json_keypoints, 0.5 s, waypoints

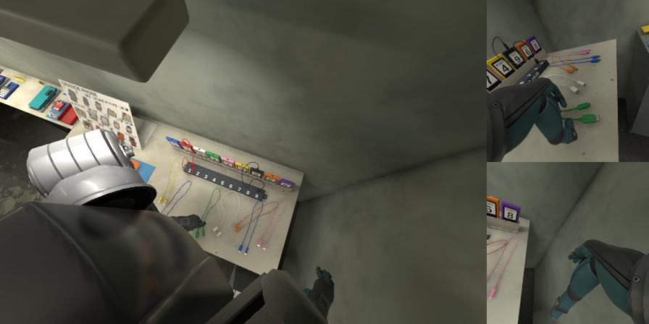R 251 -266 257, -1 0 -100, 100 0 -1, 96, tips 15 -12 123, 21 106 124, 4 106 125, -13 107 122. L -25 149 29, -5 -21 -98, -95 31 -2, 14, tips 17 -27 107, 17 -68 107, 7 -43 74, -10 -40 66. Base. Camera 191 42 970, 19 25 -95, 80 -59 0
{"right": {"points": [252.2, -265.6, 377.1, 192.7, -265.9, 257.8, 308.7, -265.7, 256.5], "thumb": [14.9, -12.0, 123.1], "index": [21.1, 105.6, 124.2], "middle": [3.9, 106.3, 125.3], "ring": [-12.5, 106.7, 121.6]}, "left": {"points": [-19.9, 174.2, 146.4, -41.5, 154.8, 28.7, -9.1, 144.2, 29.4], "thumb": [16.9, -26.5, 106.6], "index": [17.2, -68.0, 107.4], "middle": [6.7, -43.2, 73.8], "ring": [-9.9, -40.2, 66.0]}, "base": [0.0, 0.0, 0.000]}

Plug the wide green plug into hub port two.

{"right": {"points": [252.7, -266.5, 377.0, 193.0, -265.3, 257.8, 309.0, -265.1, 256.2]}, "left": {"points": [-24.6, 171.0, 139.0, -46.0, 151.8, 21.2, -14.1, 141.3, 22.0], "thumb": [17.0, -27.0, 106.7], "index": [17.2, -68.1, 107.3], "middle": [6.7, -43.2, 74.0], "ring": [-9.9, -40.2, 66.2]}}
